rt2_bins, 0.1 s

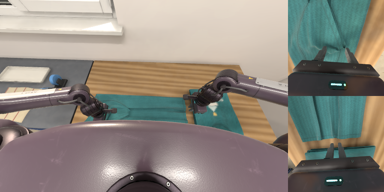R 323 -287 82, 0 0 -100, 100 -1 0, 13. L 250 248 46, 0 0 -100, -100 2 0, 62. Base. Camera 116 2 665, 44 2 -90, 4 -100 0

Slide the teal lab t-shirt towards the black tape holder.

0 128 128 128 128 128 128 224 127 128 123 128 128 128 111 128 128 128
